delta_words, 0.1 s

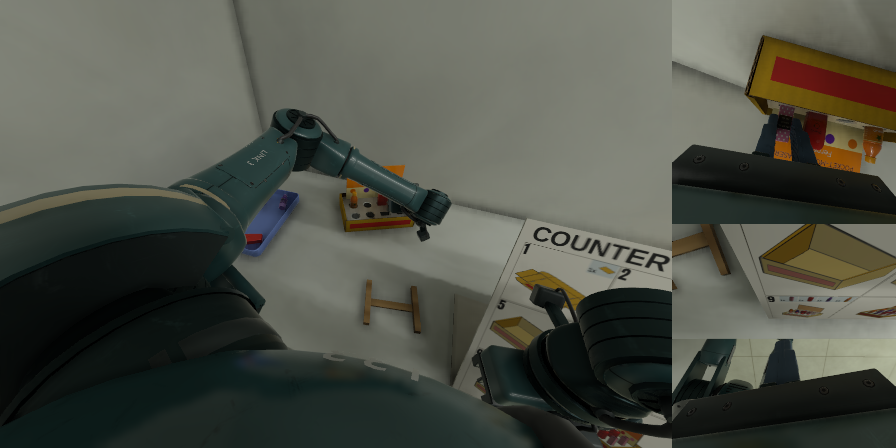R 211 371 51, 0 100 -1, 99 0 -16, 0. L 184 401 535, -6 52 85, -100 3 -9, 19. Base. Head 42 44. Camera 462, 0 69 72, 100 0 0

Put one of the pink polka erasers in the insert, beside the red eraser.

R open 1 L open 15 B500500500 E499500
